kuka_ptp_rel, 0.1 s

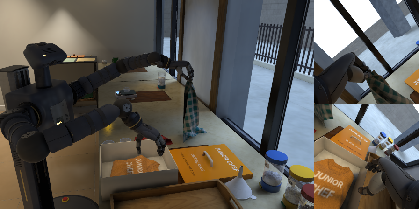R joints 99 41 -85 94 78 -70 35, 614 -145 185, -2 0 -100, 94 35 -2, 64, tips 15 7 125, 21 86 125, 4 86 125, -12 87 122, -28 89 109. L joints 119 48 -98 84 52 -59 58, 720 312 380, 55 11 -82, -81 -16 -57, 0, tips 15 -39 125, 21 -50 126, 4 -48 126, -12 -47 122, -28 -49 109. Torso joints 559. Base. Camera 832 -966 707, -21 91 -35, 97 23 1

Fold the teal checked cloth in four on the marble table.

R: GRIP(63.7)
L: PTP_REL {A1 0.87, A2 -0.13, A3 0.86, A4 -0.30, A5 0.25, A6 -0.60, A7 -0.90}
